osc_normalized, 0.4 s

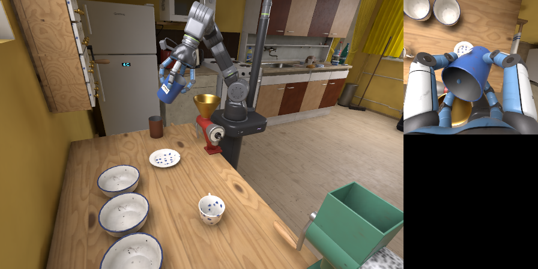R 220 -459 327, -2 -40 -91, -81 54 -22, 69, tips 0 -44 146, 41 0 146, 0 41 146, -41 0 146. Camera 932 -685 532, -78 39 -49, 43 90 5

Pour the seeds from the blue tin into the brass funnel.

[-0.010, 0.180, 0.031, 0.054, 0.275, 0.368, 0.28, 0.000, 0.000, 0.000, 0.000, 0.000, 0.000, 0.007, 0.002, -0.001, 0.000, 0.000, 0.000]
